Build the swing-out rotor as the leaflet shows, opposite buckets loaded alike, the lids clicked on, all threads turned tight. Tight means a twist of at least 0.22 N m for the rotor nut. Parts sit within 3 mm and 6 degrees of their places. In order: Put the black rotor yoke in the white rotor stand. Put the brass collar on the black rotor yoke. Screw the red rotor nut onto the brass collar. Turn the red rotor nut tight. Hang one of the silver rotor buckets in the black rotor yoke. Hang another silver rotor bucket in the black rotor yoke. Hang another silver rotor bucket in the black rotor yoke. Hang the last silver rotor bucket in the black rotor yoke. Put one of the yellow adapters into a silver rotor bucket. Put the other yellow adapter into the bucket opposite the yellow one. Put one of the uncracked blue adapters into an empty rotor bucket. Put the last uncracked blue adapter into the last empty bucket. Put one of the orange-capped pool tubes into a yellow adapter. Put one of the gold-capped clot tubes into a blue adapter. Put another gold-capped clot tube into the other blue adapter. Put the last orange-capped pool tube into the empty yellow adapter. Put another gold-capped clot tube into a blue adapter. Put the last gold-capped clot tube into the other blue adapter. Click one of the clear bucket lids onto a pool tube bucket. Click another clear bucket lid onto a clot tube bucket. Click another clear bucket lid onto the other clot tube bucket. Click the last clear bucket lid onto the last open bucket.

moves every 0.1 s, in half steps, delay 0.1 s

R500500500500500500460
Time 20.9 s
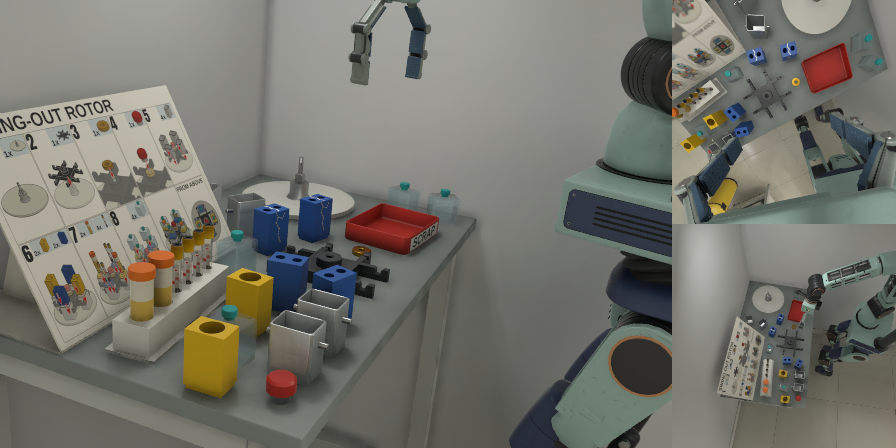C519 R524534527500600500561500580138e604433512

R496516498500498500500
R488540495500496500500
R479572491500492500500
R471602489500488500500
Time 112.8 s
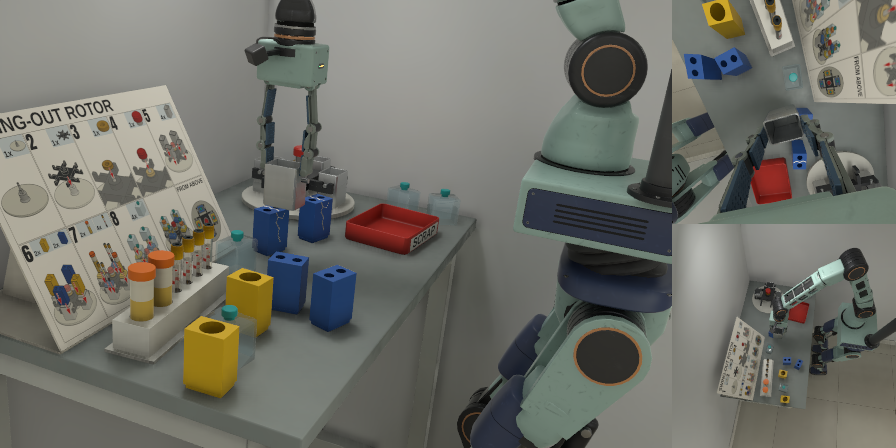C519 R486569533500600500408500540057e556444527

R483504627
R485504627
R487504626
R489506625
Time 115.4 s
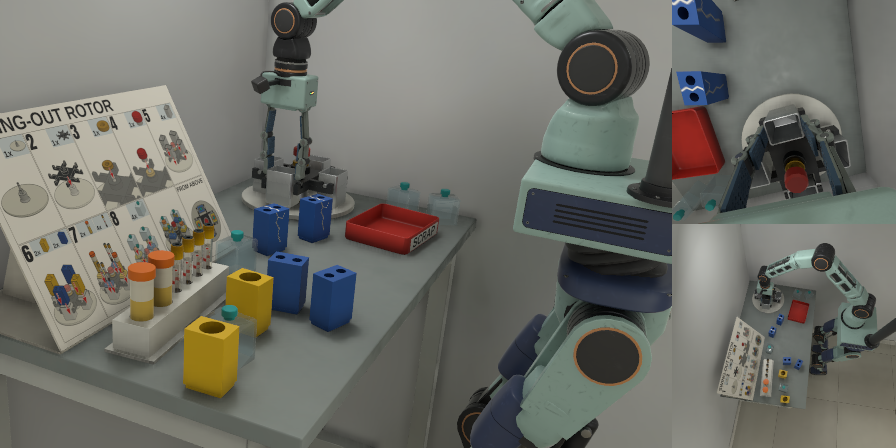C519 R483590597500600500409500540057e544467561

hold
hold
R500500500500500500510
hold
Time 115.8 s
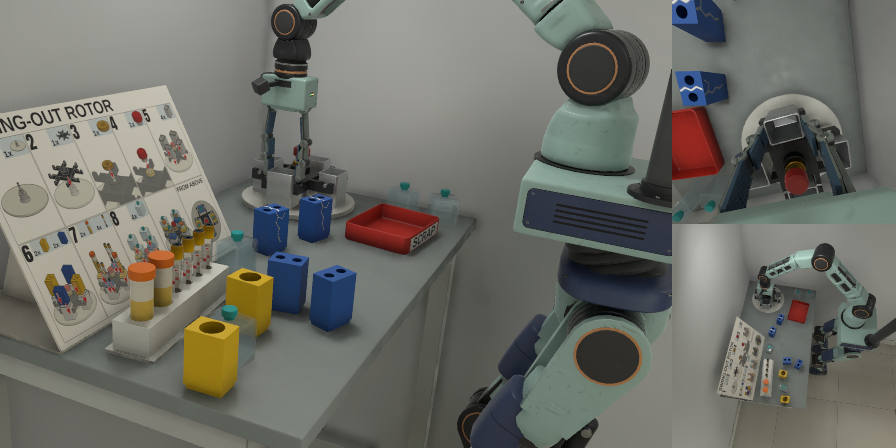C519 R484590597500600501408500540057e544467561

hold
hold
R500492500
R500476500
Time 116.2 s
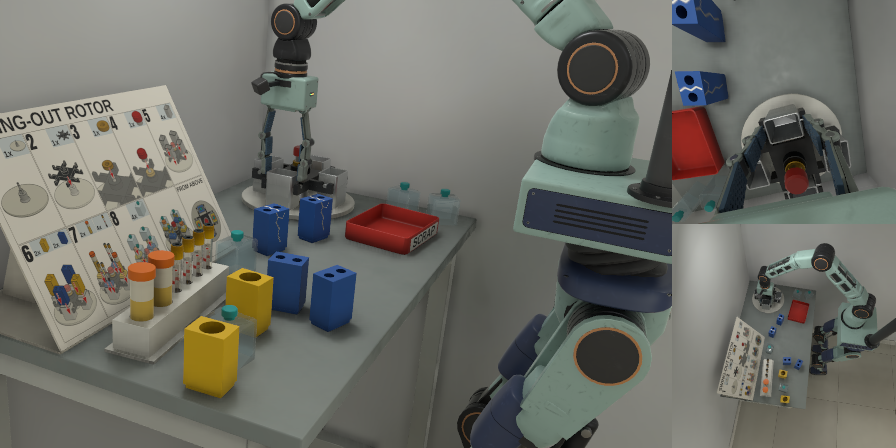C519 R483590597500600501408500540067e544467561

R500464485500506500485
R500462454500518500500e505466459
R498470418500530500500
R496484389499540498500
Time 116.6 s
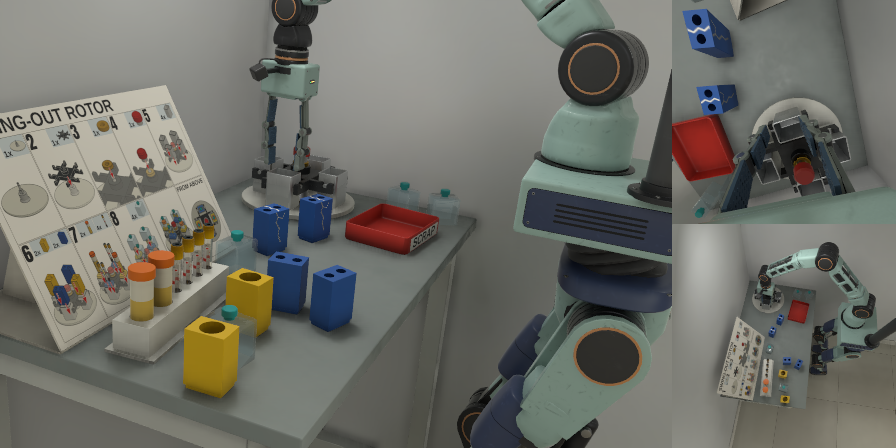C519 R483583590500600501413499549052e545462557

R494494373499546498500
R495498369500548500500
R496498366500550500500
R496498366498550499500
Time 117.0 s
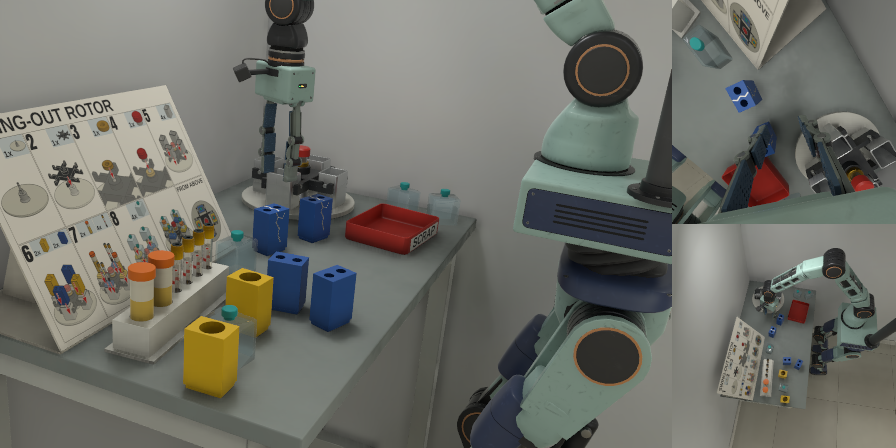C519 R482581563500600501435499576052e545455541

R494498367498550499500
R495498369500548500500
R497498370500548500500
R497498368498550501500
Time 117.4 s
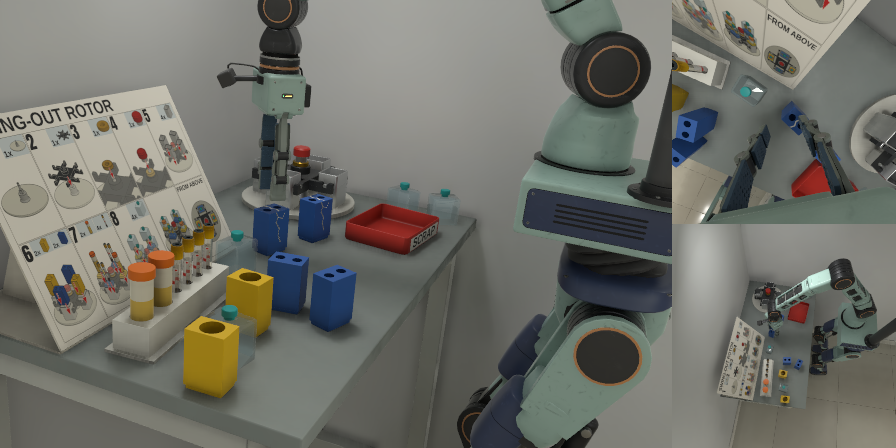C519 R481581533500600501467499594052e545451524

R495498369498550501500
R495498369499548498500e503506420
R496498366499548498500e503510420
R496498366498550501500e506512424
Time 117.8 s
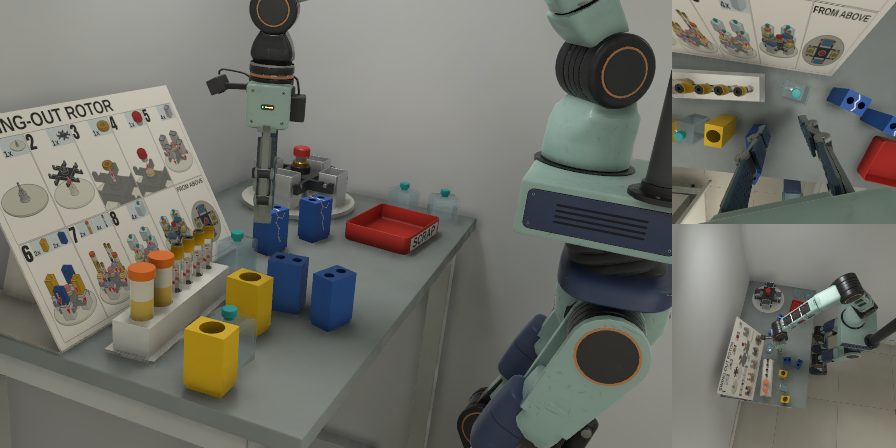C519 R481580504500600501504499600052e546451507

R496500372498548501500e505514428
R497506376500546500500
R495514400500538500500
R499524436498524501500
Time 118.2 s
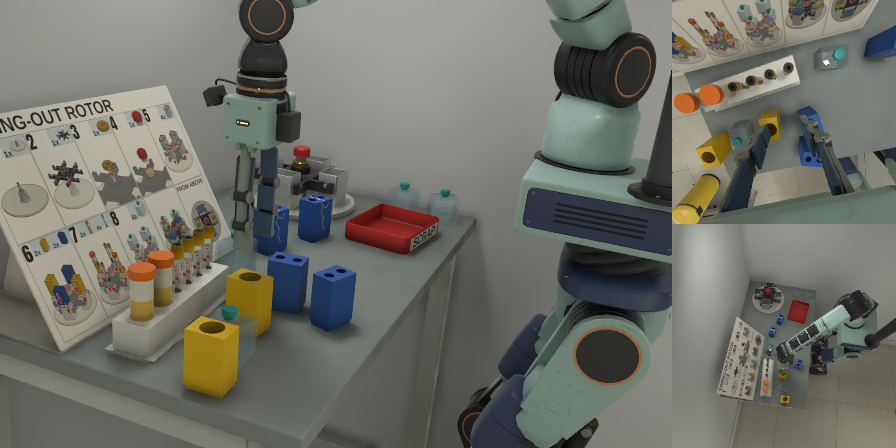C519 R480581476500600501538499592052e547455490

R499524473498512501500
R498512492
hold
hold
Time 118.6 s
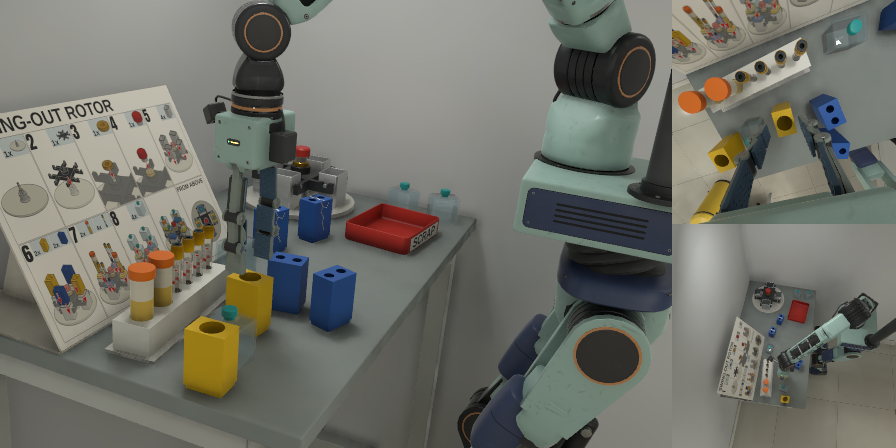C519 R480585470500600500546499589052e545458484

hold
R502518501
R502534501
R501534502
